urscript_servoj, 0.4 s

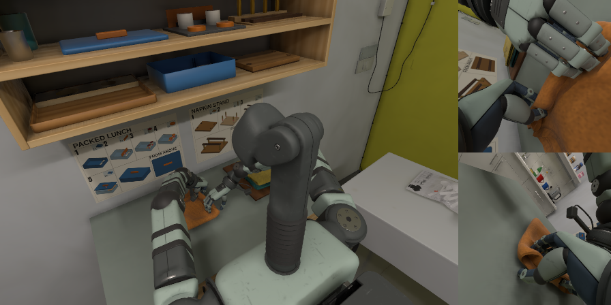R joints 110 28 32 84 -14 -36 -89, 537 -87 19, 2 24 -97, 9 97 24, 42, tips 13 12 104, 17 67 105, 3 67 106, -11 67 102. L joints 103 -14 18 43 -11 -31 -64, 655 -70 25, 29 11 -95, -18 98 6, 2, tips 12 -27 105, 23 -41 105, 1 -41 107, -11 -38 103. Torso joints 664. Base. Camera -153 220 800, 72 -41 -55, -53 -85 -6
servoj([1.9211, 0.4904, 0.5501, 1.4582, -0.2411, -0.6292, -1.5552]) # right
rq_move(122) # right
set_thumb([0.013, 0.012, 0.104]) # right
set_index([0.017, 0.067, 0.105]) # right
set_middle([0.003, 0.067, 0.106]) # right
set_ring([-0.011, 0.067, 0.102]) # right
servoj([1.8038, -0.2439, 0.3197, 0.7447, -0.1932, -0.5470, -1.1193]) # left
rq_move(250) # left
set_thumb([0.012, -0.027, 0.105]) # left
set_index([0.023, -0.041, 0.105]) # left
set_middle([0.001, -0.041, 0.107]) # left
set_ring([-0.011, -0.038, 0.103]) # left
set_torso([0.664])
set_base([0.000, 0.000, 0.0000])

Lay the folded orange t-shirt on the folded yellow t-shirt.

servoj([1.9117, 0.4850, 0.5531, 1.4511, -0.2421, -0.6276, -1.5536]) # right
rq_move(148) # right
set_thumb([0.013, 0.017, 0.104]) # right
set_index([0.017, 0.062, 0.105]) # right
set_middle([0.003, 0.061, 0.106]) # right
set_ring([-0.011, 0.062, 0.102]) # right
servoj([1.7951, -0.2446, 0.3196, 0.7303, -0.1929, -0.5545, -1.1206]) # left
rq_move(255) # left
set_thumb([0.015, -0.053, 0.095]) # left
set_index([0.017, -0.030, 0.100]) # left
set_middle([0.004, -0.032, 0.102]) # left
set_ring([-0.010, -0.038, 0.102]) # left
